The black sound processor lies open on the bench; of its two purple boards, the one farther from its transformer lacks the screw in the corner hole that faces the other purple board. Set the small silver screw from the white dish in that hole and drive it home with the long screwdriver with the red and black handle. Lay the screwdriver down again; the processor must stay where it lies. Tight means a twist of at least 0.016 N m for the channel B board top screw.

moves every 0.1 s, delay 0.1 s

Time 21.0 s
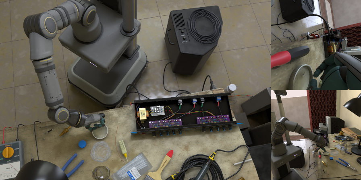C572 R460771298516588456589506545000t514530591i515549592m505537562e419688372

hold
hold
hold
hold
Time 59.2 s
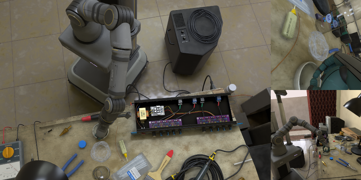C572 R462776297477596517463508407000t515532590i516546591m506536560e484692384

R497497501491503480500
R497498501491503480500
R497498501490503480500
R498498501490504480500
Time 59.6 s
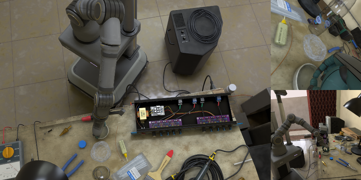C572 R462775297499600508461507408000t515532590i516546591m506536560e476684385

R497498501490504481500
R498499501490503481500
R497499501490503481500
R497499501490503480500
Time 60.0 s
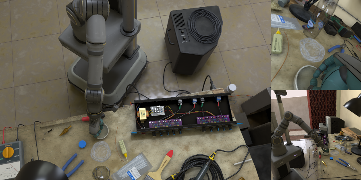C572 R463775297521598496459505409000t515532590i516546591m506536560e464678384

R497498501490504480500
R498496501490503480500
R499495501490503480500
R499496500490503480500
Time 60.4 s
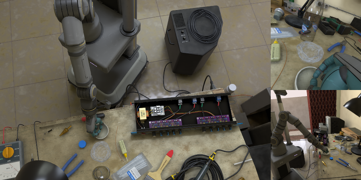C572 R462775297541590485456505410000t515532590i516546591m506536560e444675381

R499497500490503479500
R499498500490503479500
R499498500490503479500e446523497
R499498501490503480500
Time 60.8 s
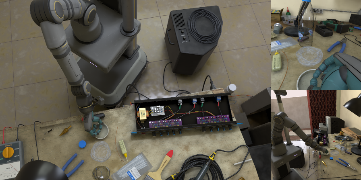C572 R463774297559577474454505411000t515532590i516546591m506536560e425679380

R499498500491503483500
R499499501493502487500
R499499500496501492500
hold
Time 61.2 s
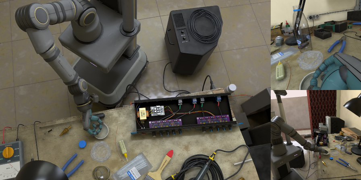C572 R463773297571561465452505412000t515532590i516546591m506536560e412686379

R500499500499500498500
hold
hold
R499500501
